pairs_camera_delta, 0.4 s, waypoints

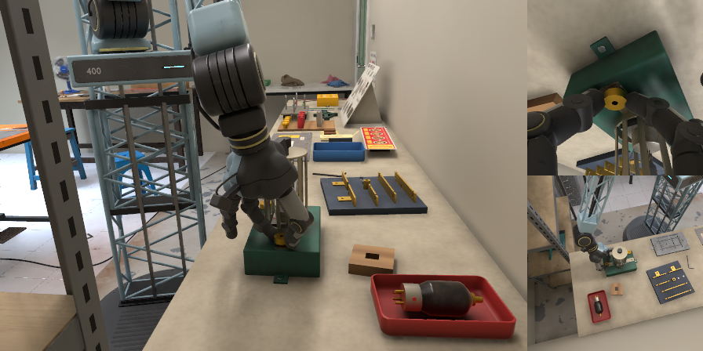R 28 98 678, 26 81 52, -74 -18 65, 19, tips 0 -22 175, 30 94 176, 0 20 177, -30 95 176. Base. Camera 380, -5 -95 -31

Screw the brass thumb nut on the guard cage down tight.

position x=+0 y=+0 z=+0 rotation rx=+0.0 ry=+0.9 rz=+0.3 grip=+5 thumb thumb_x=+0 thumb_y=-4 thumb_z=+0 index index_x=+0 index_y=+0 index_z=+0 middle middle_x=+0 middle_y=+3 middle_z=+0 ring ring_x=+0 ring_y=+1 ring_z=+0 | base forward=+0 left=+0 turn_left=+0.0
